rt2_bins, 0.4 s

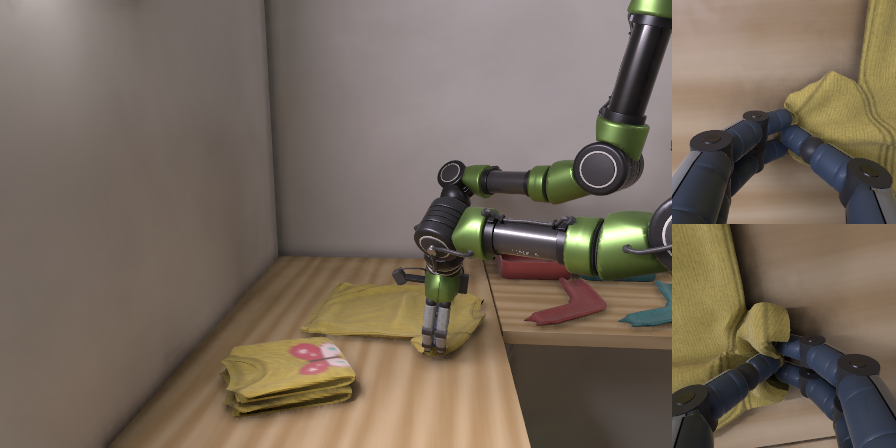R 460 -340 17, 7 0 -100, 4 -100 0, 0, tips 0 -11 143, 12 2 146, -12 0 145. L 431 20 24, 10 0 -99, 0 -100 0, 0, tips 0 6 145, 12 -3 147, -12 -3 146. Base. Camera 283 991 467, 31 -92 -23, -95 -31 -3

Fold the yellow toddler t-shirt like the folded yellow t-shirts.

0 127 133 143 128 124 132 255 128 128 128 128 128 128 128 128 128 128 128 128 128 128 128 255 128 128 128 128 128 128 128 128 128 128 128 128
